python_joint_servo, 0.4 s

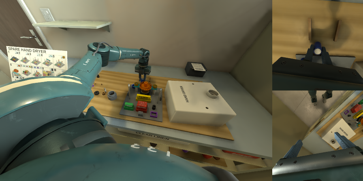R joints 153 27 -120 86 -37 100 -132, 391 -142 434, 0 0 -100, 0 100 0, 110. L joints 92 47 -110 57 -78 75 29, 568 416 46, 0 0 -100, 35 -94 0, 26. Torso joints 497. Base. Head 42 43. Camera 91 55 483, 54 49 -68, 67 -74 0
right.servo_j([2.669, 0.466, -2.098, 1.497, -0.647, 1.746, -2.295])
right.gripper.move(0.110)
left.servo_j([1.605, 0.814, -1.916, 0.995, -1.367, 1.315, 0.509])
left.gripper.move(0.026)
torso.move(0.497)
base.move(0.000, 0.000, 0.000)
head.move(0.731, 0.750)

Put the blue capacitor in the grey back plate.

right.servo_j([2.669, 0.467, -2.098, 1.503, -0.648, 1.742, -2.293])
left.servo_j([1.742, 0.979, -1.958, 1.270, -1.400, 1.366, 0.613])
left.gripper.move(0.017)
torso.move(0.498)
head.move(0.730, 0.749)
